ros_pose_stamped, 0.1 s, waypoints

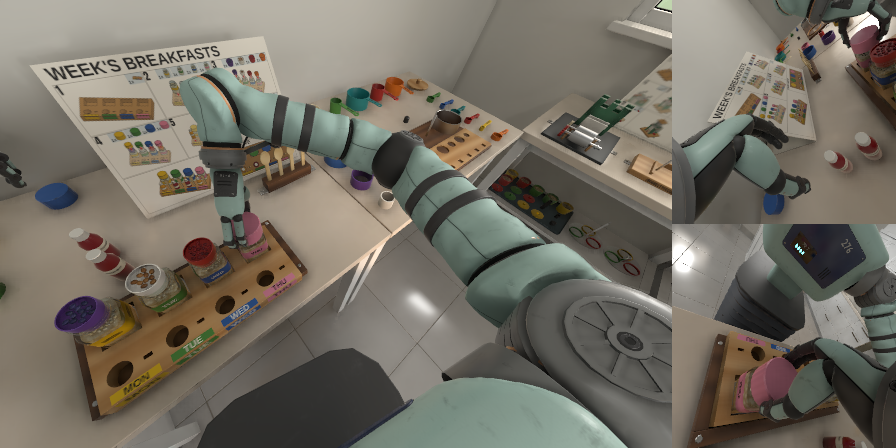R 449 -7 910, 1 -1 -100, -93 37 -1, 51, tips 12 8 104, 18 72 105, 3 71 105. L 562 297 995, 1 0 -100, -65 76 -1, 54, tips 13 -6 105, 18 -72 106, 4 -73 106. Base. Head -25 44. Camera 183 -34 1272, 48 -31 -82, -42 -90 10
right_pose: {position: {x: 0.4491, y: -0.0068, z: 0.9098}, orientation: {x: -0.560, y: 0.829, z: -0.006, w: 0.003}}
right_gripper: {position: 0.0509}
right_thumb: {thumb_x: 0.0118, thumb_y: 0.0079, thumb_z: 0.1044}
right_index: {index_x: 0.0178, index_y: 0.0718, index_z: 0.1053}
right_middle: {middle_x: 0.0033, middle_y: 0.0711, middle_z: 0.1051}
left_pose: {position: {x: 0.5615, y: 0.2975, z: 0.9945}, orientation: {x: -0.348, y: 0.938, z: -0.002, w: 0.004}}
left_gripper: {position: 0.0539}
left_thumb: {thumb_x: 0.0129, thumb_y: -0.0061, thumb_z: 0.1046}
left_index: {index_x: 0.0177, index_y: -0.0725, index_z: 0.1056}
left_middle: {middle_x: 0.0037, middle_y: -0.0728, middle_z: 0.1055}
base: {forward: 0.0000, left: 0.0000, turn_left: 0.000}
head: {pan: -0.440, tilt: 0.764}

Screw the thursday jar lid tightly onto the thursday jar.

right_pose: {position: {x: 0.4486, y: -0.0063, z: 0.9099}, orientation: {x: -0.247, y: 0.969, z: -0.003, w: 0.002}}
right_gripper: {position: 0.0371}
right_thumb: {thumb_x: 0.0135, thumb_y: 0.0250, thumb_z: 0.1024}
right_index: {index_x: 0.0170, index_y: 0.0594, index_z: 0.1044}
right_middle: {middle_x: 0.0034, middle_y: 0.0638, middle_z: 0.1042}
left_pose: {position: {x: 0.5611, y: 0.2978, z: 0.9949}, orientation: {x: -0.351, y: 0.936, z: 0.001, w: 0.004}}
left_gripper: {position: 0.0545}
left_thumb: {thumb_x: 0.0131, thumb_y: -0.0056, thumb_z: 0.1045}
left_index: {index_x: 0.0177, index_y: -0.0726, index_z: 0.1056}
left_middle: {middle_x: 0.0037, middle_y: -0.0729, middle_z: 0.1056}
base: {forward: -0.0001, left: 0.0002, turn_left: 0.000}
head: {pan: -0.435, tilt: 0.764}
